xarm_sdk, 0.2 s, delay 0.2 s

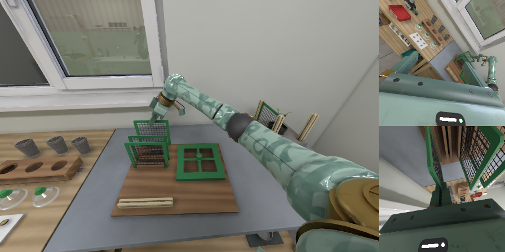R 700 -200 178, 33 47 -82, -83 55 -2, 3. L 303 364 424, 84 -22 -50, 1 -91 42, 110. Base. Head -35 35. Camera 177 -50 521, 67 -46 -58, -57 -82 0
right.set_servo_cartesian([700.1, -199.7, 178.2, -178.4, 34.7, -122.5])
right.set_gripper_position(24)
left.set_servo_cartesian([303.1, 364.3, 424.4, 139.5, -49.1, 33.6])
left.set_gripper_position(850)
base.move(0.0, 0.0, 0.0)
head.move(-34.5, 35.2)

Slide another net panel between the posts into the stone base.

right.set_servo_cartesian([677.8, -245.0, 221.7, -178.8, 34.7, -137.0])
right.set_gripper_position(0)
left.set_servo_cartesian([302.6, 364.3, 424.5, 139.5, -49.2, 33.7])
base.move(-0.1, 0.0, 0.0)
